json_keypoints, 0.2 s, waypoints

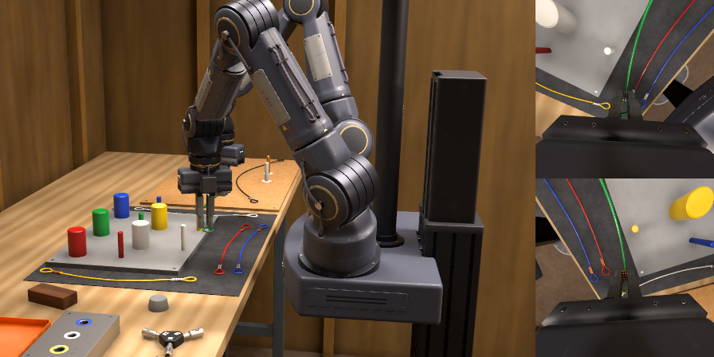R 370 -273 100, 0 0 -100, 96 -30 0, 9. L 358 -14 99, 1 -1 -100, -92 -40 0, 9. Base. Camera 43 1494 594, 11 -96 -25, -99 -12 1
{"right": {"points": [369.4, -272.7, 219.6, 356.0, -268.3, 99.6, 383.4, -276.9, 99.6]}, "left": {"points": [357.0, -13.9, 219.1, 344.6, -20.3, 99.0, 371.0, -8.7, 99.2]}, "base": [0.0, 0.0, 0.000]}

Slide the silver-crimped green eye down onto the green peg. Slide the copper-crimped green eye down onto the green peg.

{"right": {"points": [396.2, -271.7, 228.7, 386.9, -268.1, 108.7, 405.7, -275.0, 108.7]}, "left": {"points": [370.1, -19.7, 229.4, 361.6, -24.9, 109.4, 378.3, -13.9, 109.4]}, "base": [0.1, -0.2, 0.000]}
